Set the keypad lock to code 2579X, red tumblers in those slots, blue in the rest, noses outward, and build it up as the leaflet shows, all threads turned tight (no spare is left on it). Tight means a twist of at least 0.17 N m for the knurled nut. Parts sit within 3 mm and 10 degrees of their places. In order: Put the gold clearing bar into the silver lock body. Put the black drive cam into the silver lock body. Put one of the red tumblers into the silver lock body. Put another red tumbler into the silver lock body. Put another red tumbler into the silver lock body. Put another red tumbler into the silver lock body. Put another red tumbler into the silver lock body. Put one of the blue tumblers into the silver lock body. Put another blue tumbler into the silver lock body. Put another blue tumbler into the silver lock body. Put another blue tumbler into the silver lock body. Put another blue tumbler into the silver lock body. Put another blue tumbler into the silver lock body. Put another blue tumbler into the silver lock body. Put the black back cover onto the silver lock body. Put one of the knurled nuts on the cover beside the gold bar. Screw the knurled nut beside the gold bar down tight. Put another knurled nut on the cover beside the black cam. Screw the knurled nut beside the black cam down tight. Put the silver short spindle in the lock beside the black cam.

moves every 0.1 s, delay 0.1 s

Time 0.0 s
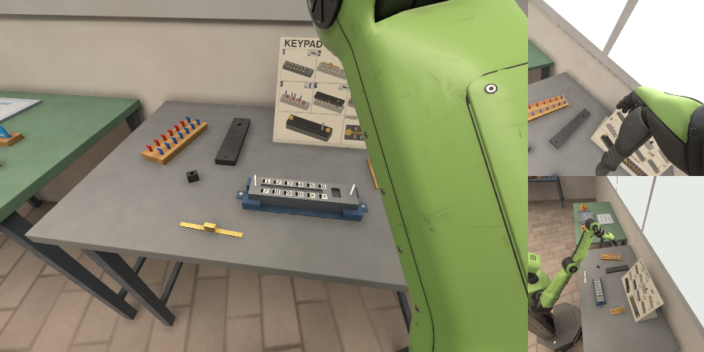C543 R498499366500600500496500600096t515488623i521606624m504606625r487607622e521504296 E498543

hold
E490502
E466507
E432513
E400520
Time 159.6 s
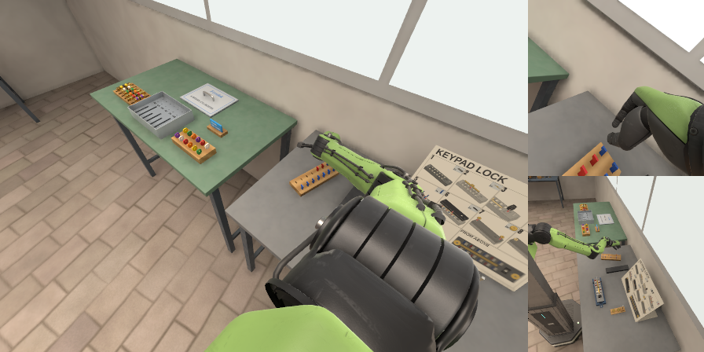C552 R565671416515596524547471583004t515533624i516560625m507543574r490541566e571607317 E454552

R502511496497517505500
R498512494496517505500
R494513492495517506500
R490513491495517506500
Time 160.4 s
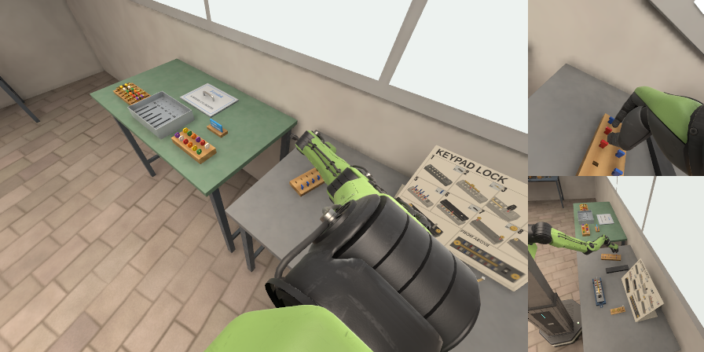C552 R561681410507600506584490553004t515533624i516560625m507543574r490541566e552612324 E454552

hold
R500500500500500500500
hold
hold
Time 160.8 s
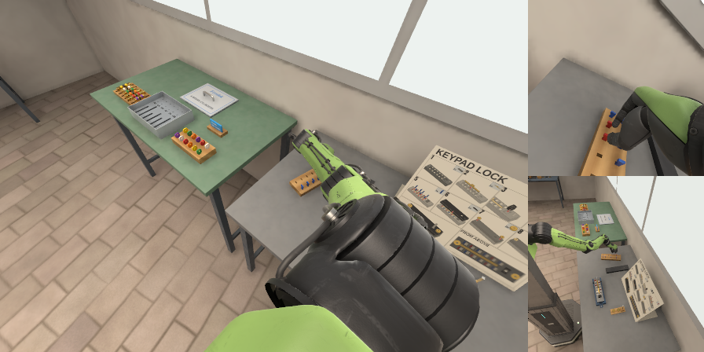C552 R560682409506600504587493549004t515533624i516560625m507543574r490541566e550612325 E454552

R500501499
R501503498
R501503498
hold
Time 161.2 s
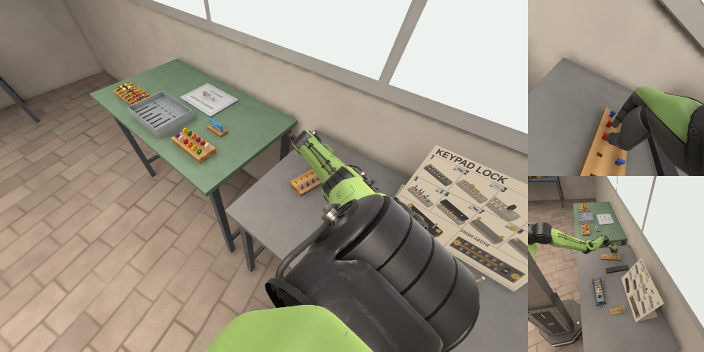C552 R560683408506600504587493550004t515533624i516560625m507543574r490541566e550612325 E454552

hold
hold
R499502500
R499508500e500508500
R499514500e500516500
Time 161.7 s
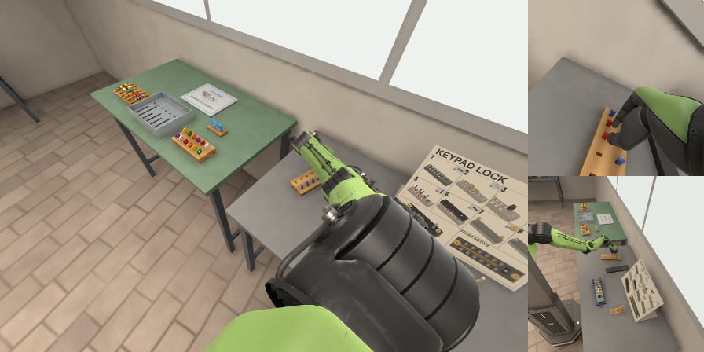C552 R560684408506600504587493550004t515533624i516560625m507543574r490541566e550612324 E454552

R500516500e500517500
R500510501e500510501
hold
hold
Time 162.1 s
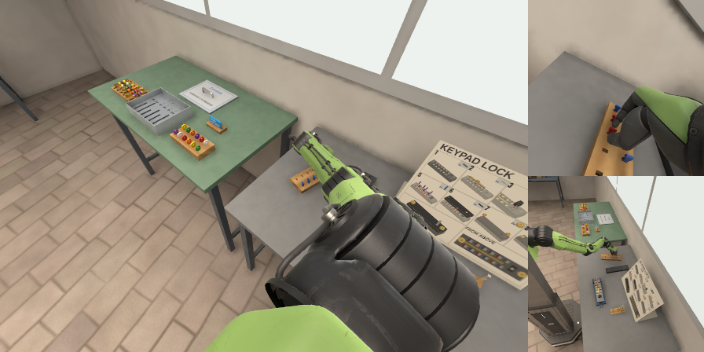C552 R560683408506600504587493550004t515533624i516560625m507543574r490541566e550612324 E454552

Rt500501500i500499500
Rt500505500i500495500
hold
Rt500505500i501495500
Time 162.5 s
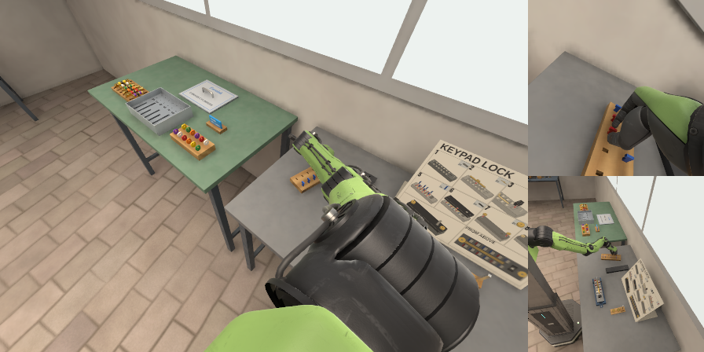C552 R560683408506600504587493550002t515534624i516559626m507543574r490541566e550612325 E454552

Rt500504500i501495500
Rt500504500i501495500
Rt500502499i500496499
Rt501507497i501493496m500500497r500500498
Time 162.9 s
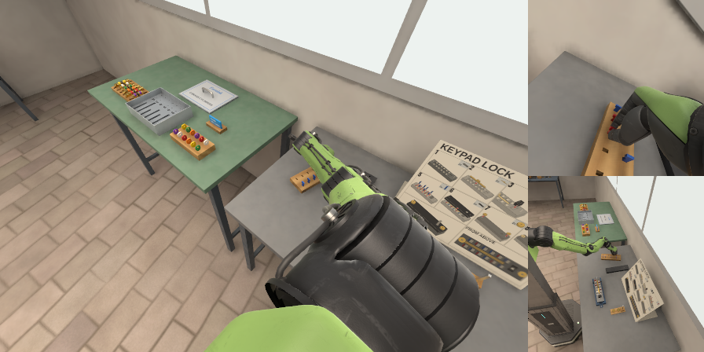C552 R560683408506600504587493550000t515538625i516555626m507543574r490541566e550612324 E454552

Rr500500497
Rt501511497i501492497m500500497r500500497
Rt501509498m500500497r500500497
Rm500500497r500500497
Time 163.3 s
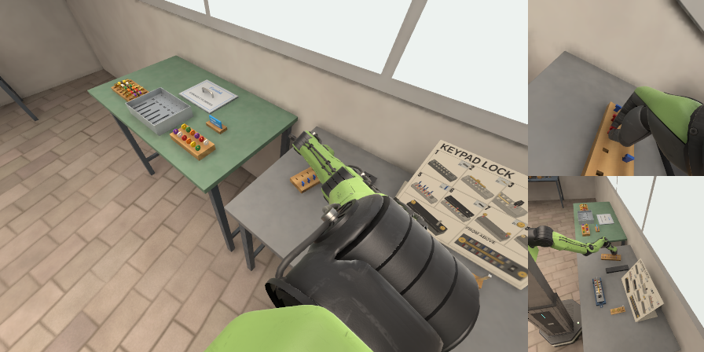C552 R560683408506600504587493550000t515540624i516554625m507543571r490541563e550612324 E454552

hold
Rm500500497r500501497
R500496500e500497500
R500489500e500489500
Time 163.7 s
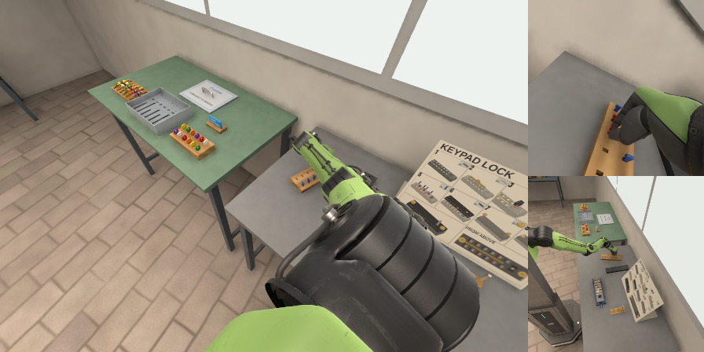C552 R560683408506600504587493550000t515540625i516554626m507544568r490541559e550612324 E454552

R500482500m500501498r500501499e500482500
R500478499e501479500
R500479499e500478500
R500485499e500483500
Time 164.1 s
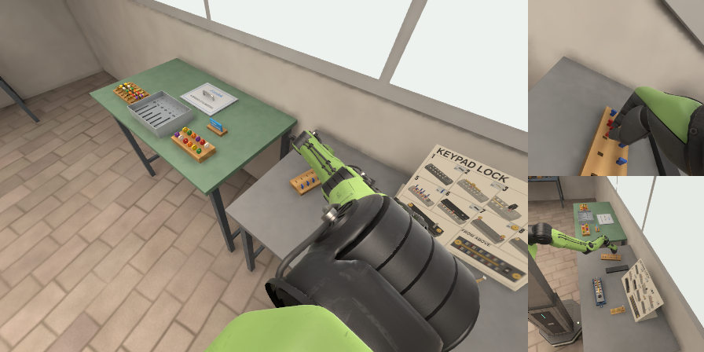C552 R560683408506600504587493550000t515540625i516554626m507544565r490542557e550612324 E454552

hold
hold
hold
hold
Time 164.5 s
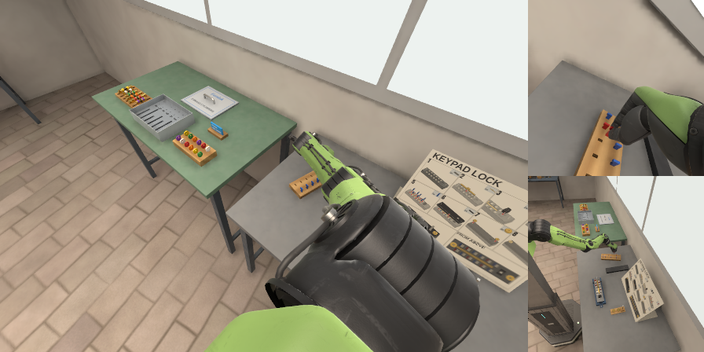C552 R560683408506600504587493550000t515540625i516554626m507545565r490543557e550612324 E454552

hold
R505495503501497499500
R510491507503493497500
R515487511505488495500
